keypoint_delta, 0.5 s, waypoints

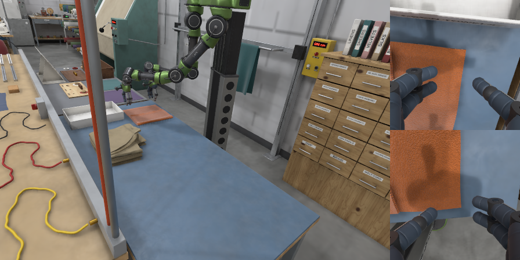R -283 664 1730, 0 100 0, -61 0 79, 46, tips 0 -32 145, 12 31 147, -12 31 146. L -457 663 1598, 0 100 -1, -61 1 79, 46, tips 0 32 146, 12 -31 147, -12 -31 147. Base. Camera 737, 4 47 88, 100 -8 0

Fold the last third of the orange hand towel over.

R499555490496499501503500495t500500500i500500500m500500500 L500556495509501491502497497t500500500i500500500m500500500 B500500500
